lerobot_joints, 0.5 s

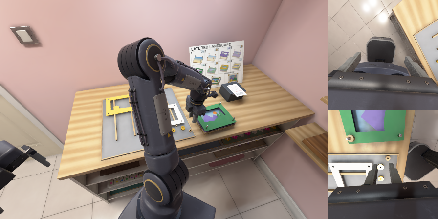R joints 14 24 -91 110 34 54 17, 74 -563 103, 0 0 -100, -72 70 0, 28. L joints -47 25 -5 86 -13 83 45, 377 -12 291, 0 0 -100, 0 -100 0, 110. Torso joints 479. Base. Head -64 48. Camera 6 -73 691, 29 -61 -74, -90 -43 0
{"right_j1.pos": 14.0, "right_j2.pos": 23.5, "right_j3.pos": -91.1, "right_j4.pos": 109.8, "right_j5.pos": 34.1, "right_j6.pos": 54.1, "right_j7.pos": 16.8, "right_grip.pos": 26, "left_j1.pos": -46.8, "left_j2.pos": 25.1, "left_j3.pos": -5.0, "left_j4.pos": 86.0, "left_j5.pos": -12.7, "left_j6.pos": 83.0, "left_j7.pos": 45.2, "left_grip.pos": 100, "t1.pos": 479.0, "forward.pos": 0.0, "left.pos": 0.0, "turn_left.pos": 0.0, "pan.pos": -64.5, "tilt.pos": 47.7}

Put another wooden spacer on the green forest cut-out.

{"right_j1.pos": 21.5, "right_j2.pos": 26.1, "right_j3.pos": -82.2, "right_j4.pos": 116.2, "right_j5.pos": 41.4, "right_j6.pos": 46.0, "right_j7.pos": 16.7, "right_grip.pos": 26, "left_j1.pos": -46.8, "left_j2.pos": 25.1, "left_j3.pos": -5.0, "left_j4.pos": 86.0, "left_j5.pos": -12.7, "left_j6.pos": 83.0, "left_j7.pos": 45.1, "left_grip.pos": 100, "t1.pos": 479.1, "forward.pos": 0.0, "left.pos": 0.0, "turn_left.pos": 0.0, "pan.pos": -64.3, "tilt.pos": 47.8}
